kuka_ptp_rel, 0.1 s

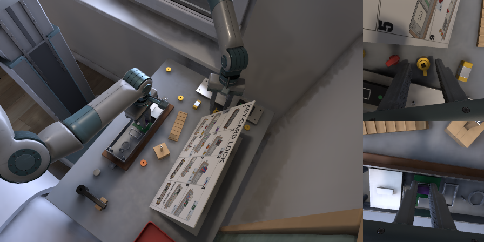R joints 38 13 -86 95 -141 87 -98, 406 26 51, 0 0 -100, 0 -100 0, 21. L joints 51 34 -82 74 66 -62 -26, 623 239 62, 4 -11 -99, -92 -39 0, 45. Torso joints 888. Base. Camera 704 -260 852, -20 41 -89, 85 52 5

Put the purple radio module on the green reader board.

R: GRIP(11.9)
